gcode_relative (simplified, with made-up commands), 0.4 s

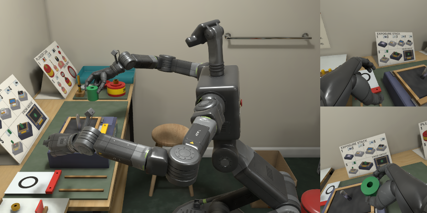R 619 14 238, 13 77 -63, 98 -17 0, 44, tips 14 16 124, 23 76 125, 6 75 126, -10 43 56, -22 42 51. L 562 422 188, 30 -63 -72, -95 -23 -20, 70, tips 15 -4 124, 24 -89 125, 6 -89 125, -10 -41 66, -21 -39 60. Base. Camera 1 1318 831, 19 -88 -44, -98 -22 0

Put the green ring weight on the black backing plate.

T1 G91 G1 X8.1 Y88.9 Z11.3 A0.2 B0.3 C10.4 S29.3
T2 G91 G1 X0.0 Y0.0 Z0.0 A0.0 B0.0 C0.0 S69.3
